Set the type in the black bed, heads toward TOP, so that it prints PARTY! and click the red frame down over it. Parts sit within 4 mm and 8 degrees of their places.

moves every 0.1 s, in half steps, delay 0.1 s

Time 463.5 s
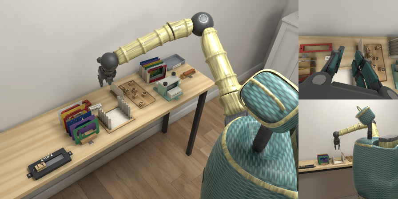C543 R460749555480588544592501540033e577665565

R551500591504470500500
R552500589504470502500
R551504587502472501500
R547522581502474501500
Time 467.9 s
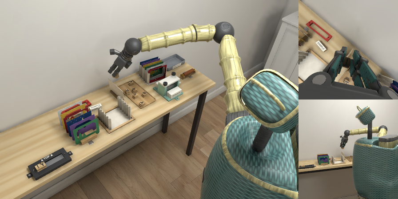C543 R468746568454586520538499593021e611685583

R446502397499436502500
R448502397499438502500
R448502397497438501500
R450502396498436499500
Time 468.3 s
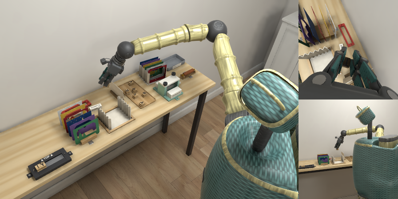C543 R455746543450586494486500599021e596682580

R450502396498436499500
R449502398497438501500
R448502397497438501500
R448502397499436502500
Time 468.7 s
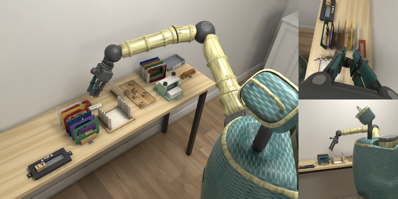C543 R446746524457587474448500585021e583683577

R450502396499436502500
R452502397498438499500
R451500399498440499500
R450500401499438502500
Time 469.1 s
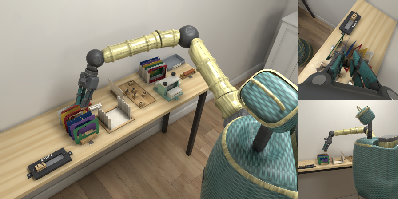C543 R435746502474586457414501552021e561686569

R451500399499438502500
R453502400500438500500
R452504402500440500500
R452510402500440500500
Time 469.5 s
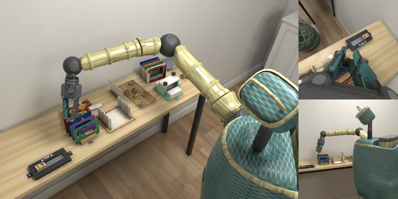C543 R424746480497586449400500507021e537692554

R453516404500440500500
R454530407500442500500
R456546412499446502500
R465566427499454502500
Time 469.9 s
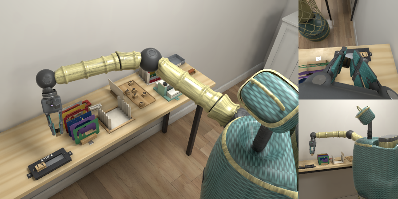C543 R414750460520586453407501463021e515699530

R473582444502464501500
R481586465502476501500
R489578480499488502500
R497556492499496502500
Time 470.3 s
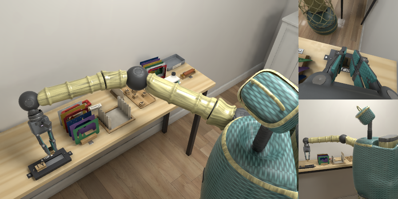C543 R407766447533586460422501438021e502711510

R501536498
R500516500
hold
hold
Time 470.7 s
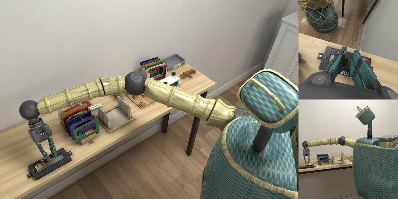C543 R407775446533586460423500436021e501716509

hold
hold
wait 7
R498502499499498502500
R497506501
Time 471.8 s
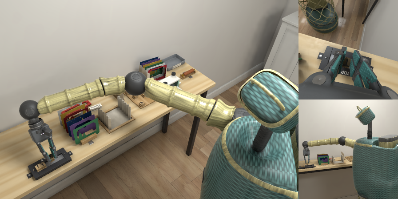C543 R407775446533586460423500436021e501716509

R497510501
R500510500
R501510498
R501510498
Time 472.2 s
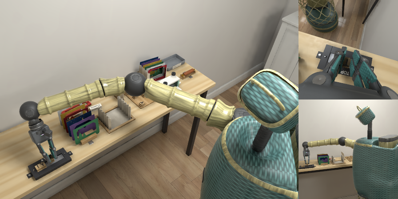C543 R406777446532586460423499436021e501717509

R500512500
R500510500e499496497
R500506500e499496497
R501504498
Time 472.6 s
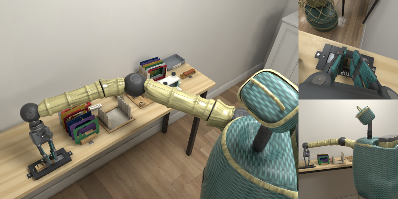C543 R406779446532586460423499436021e500718509

R501508498
R500508500
R501508498
R501508498
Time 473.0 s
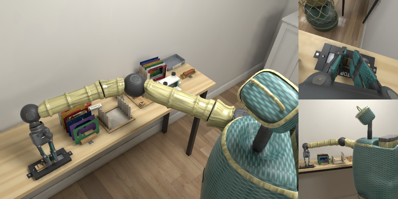C543 R406781446532586460423499436021e500718508

R501506498
R500504500
hold
hold
R500500500
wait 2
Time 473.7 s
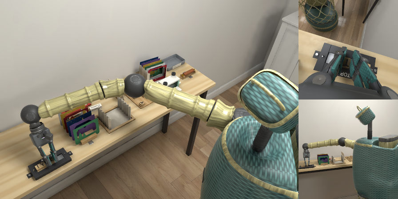C543 R406782446532586460423499436021e500719508

hold
R500500500500500500510
R500500500500500500508
hold
hold
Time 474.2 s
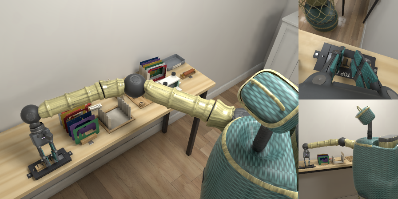C543 R406782446532586460423499436029e500719508

R501496498
R501484498
R500466500503500499508
R503440503503502499500
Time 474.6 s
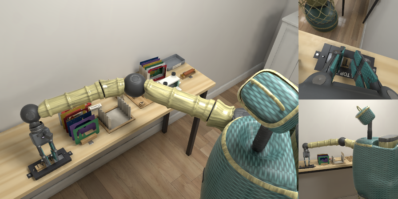C543 R406780446532586460423499436029e500718508

R507418510500504500500
R517408525500510500500
R526410540500516500500
R536422556500522500500
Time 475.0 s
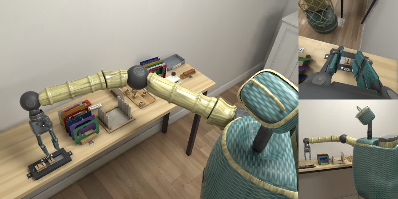C543 R409762450530586460420500440037e503709512

R543438570502528501500
R549456581502532501500e573458601
R552470585500534500500e581466602
R553482587500534500500e584476600
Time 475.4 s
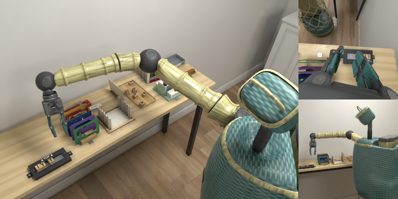C543 R420750467518587454407500462037e521697538

R554490590500534500500e587482594
R554496588501534498500
R555498591503536499500
R554500590502536501500
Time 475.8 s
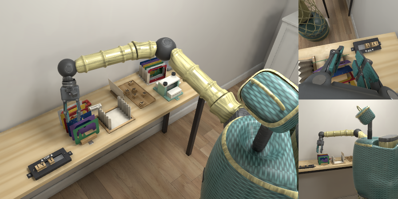C543 R432748487505588452401500488037e541694558

R554498588502534501500
R554498588501534498500
R554498588501536498500
R552500589503536499500
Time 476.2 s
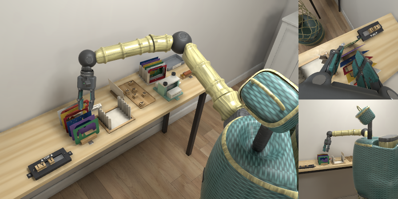C543 R442748505494588452401500512037e556694569

R554500590503534499500
R554498590503534499500
R554498588503534499500
R554498588503536499500
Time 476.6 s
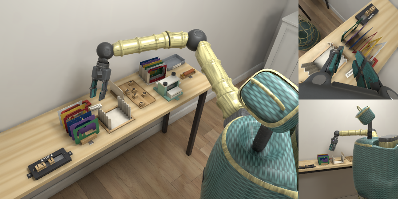C543 R454748525482588457407499538037e577696580

R554500590503536499500
R554498590501534498500
R554498590501534498500
R552498589503536499500
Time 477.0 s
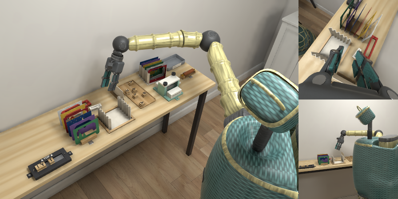C543 R466748545472589464421500561037e598700587

R554500588503536497500
R554498588503536497500
R554502590501534498500
R550522584501532498500
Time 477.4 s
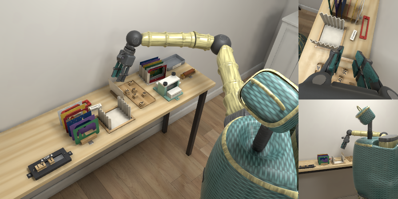C543 R479749567463589475443500582037e619709591

R542546572501528498500
R525574542503516499500
R509592515503506499500
R500592500
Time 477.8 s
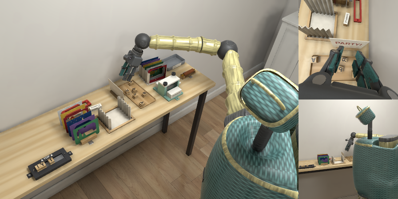C543 R485761578461590480454500589037e627716592

R500580496
R500554496
R501532498
R501514498
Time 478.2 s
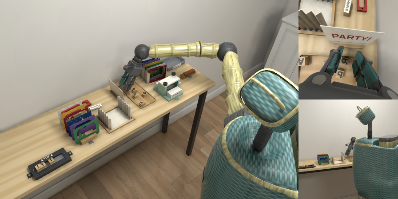C543 R485776578461590481455499589037e627719592

hold
hold
hold
hold
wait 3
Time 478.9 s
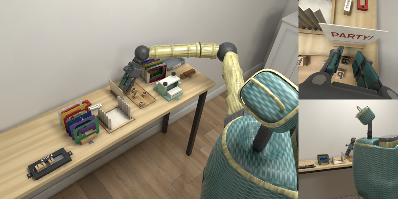C543 R485778578461590481455499589037e627720592

hold
R499504497500502500500
R500512496498504499500
R502522496
R501526498
R500522500
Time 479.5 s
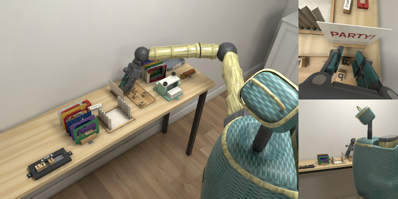C543 R485780577461590481456500590037e627720592

R500512500500500500485
R501504498
hold
hold
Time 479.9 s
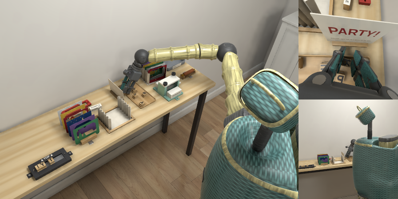C543 R485784577461590480456501590025e627721592

hold
R500486500502500501495
R500468500
R499438497
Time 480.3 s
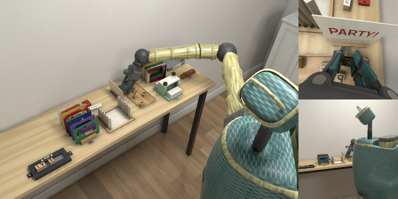C543 R485782577461590481456500590025e627721592

R499414497
R501402498
R498396495
R491400485499508497500
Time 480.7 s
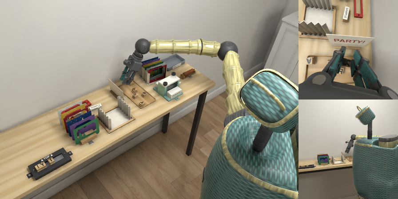C543 R485760577460590481456500590025e628717592

R480408471501520498500
R465438447500536500500
R451468423500550500500e452460494
R445490414502556501500
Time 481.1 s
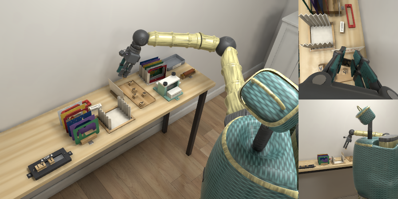C543 R480747569458590489475500597025e623710591

R442496410501558503500
R446496412499560502500
R447498413499560502500
R447502414500560500500
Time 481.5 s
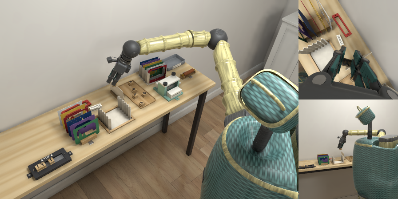C543 R468746550458590508519500598025e607697587

R446500412500560500500
R446498410500560500500
R448498411499560502500e380438430
R449500413499560502500e379448423
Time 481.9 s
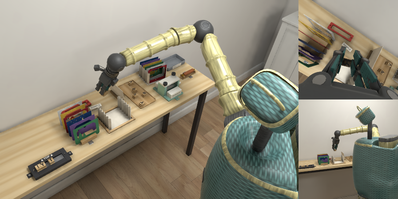C543 R456746531466590526560500580025e583680576

R449500413500560500500
R448500411502560501500
R449500409502560501500
R448498411501558503500
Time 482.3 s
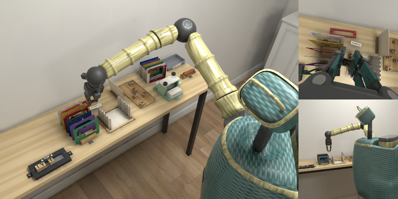C543 R445746512481590539589499545025e556669557

R450498412499558502500
R450500412499560502500
R451500410500558500500
R449502409500558500500e413520397
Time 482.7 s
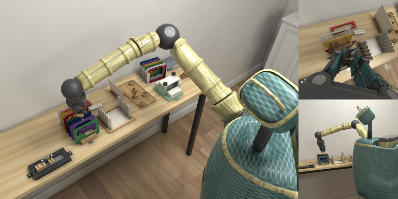C543 R433746493500590544600500501025e534666534

R449504409501558503500
R450512412501558503500
R453520411500558500500e431530385
R455534414500554500500e439522374
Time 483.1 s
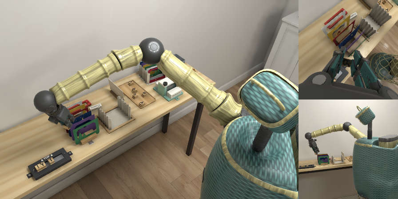C543 R423748473519590540591500458025e516671510

R455546420502550501500e449530380
R462564434501542503500e454552413
R470580449499534502500
R484584468499522502500
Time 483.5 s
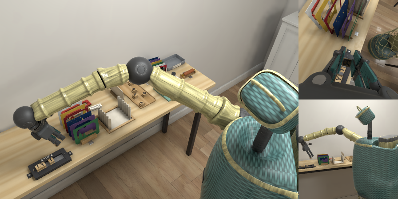C543 R413760456531590531570500429025e504679486

R492576483499510502500
R497554492499504502500
R498534499
R500516500
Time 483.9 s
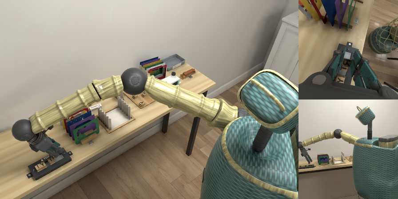C543 R411774453533590528564500423025e499690481

R502502501500500500500
hold
hold
R500500500
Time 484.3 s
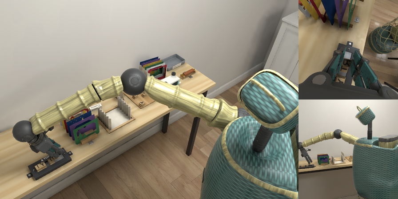C543 R411775453533590528564500423025e499691482

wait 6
R500502500
R500506500498500499500
R501508498
R500510500
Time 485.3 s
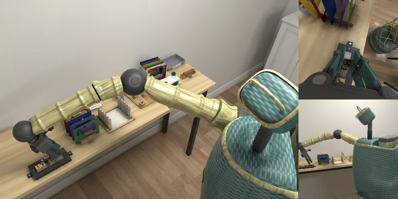C543 R411776453534590527564499423025e499692482

R500510500
R500512500
R501512498
R501510498
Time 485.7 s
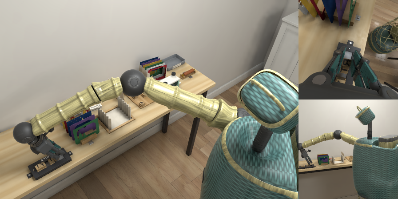C543 R411779453534590527564499423025e498693482

R500506500
R500506500
R500506500
R499506497
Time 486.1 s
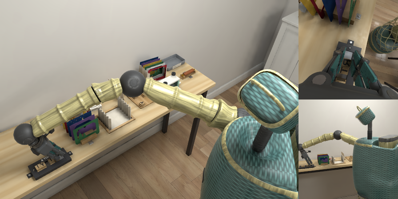C543 R411780453534590527564499423025e498694482

R497506497
R495504496
R493502492
R491500491
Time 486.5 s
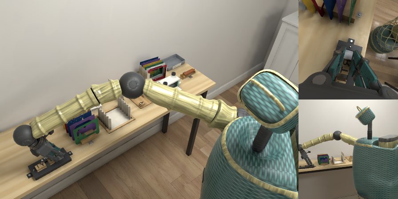C543 R411782452534590527564499423025e498695481

R491500491
R493500492
R493500492
R493500492
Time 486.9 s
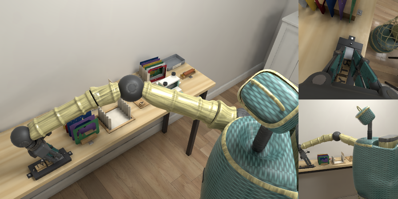C543 R409782450534590527564499423025e497697478

R494502493
R497506497
R501506498
R500500500
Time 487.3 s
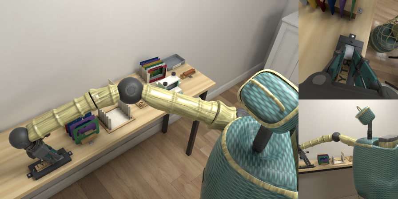C543 R407782450534590527564500423025e496699476

hold
hold
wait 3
R501500498500500500512
hold
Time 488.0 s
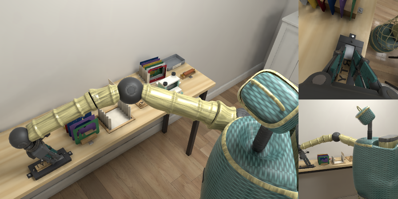C543 R407782450534590527564499423025e496699476

hold
hold
R502498501
R502488501
